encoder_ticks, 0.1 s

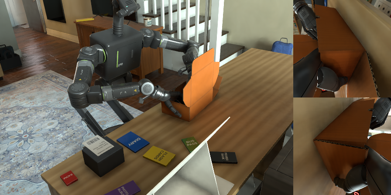R joints 87 47 -81 105 68 -36 -51, 608 -93 30, 75 4 -66, -11 99 -6, 21, tips 16 26 125, 21 64 125, 4 62 125, -12 62 122, -28 64 110. L joints 71 52 -65 118 49 -46 -31, 568 130 26, 71 8 -70, -12 99 -1, 0, tips 13 -37 124, 23 -48 125, 7 -49 124, -10 -43 56, -22 -42 51. Torso joints 141. Base. Camera 1282 -980 728, -63 61 -48, 72 69 -6
3043,2580,1127,3244,2824,1643,1462,21,16,26,125,21,64,125,4,62,125,-12,62,122,-28,64,110,2861,2639,1314,3388,2607,1523,1700,0,13,-37,124,23,-48,125,7,-49,124,-10,-43,56,-22,-42,51,141,0,0,2048

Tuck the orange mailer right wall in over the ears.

3048,2579,1126,3245,2824,1642,1465,4,15,38,122,21,61,124,4,60,124,-12,59,122,-28,61,110,2864,2641,1316,3389,2610,1523,1699,0,18,-68,109,19,-33,118,4,-36,116,-10,-43,56,-21,-42,51,139,0,0,2048
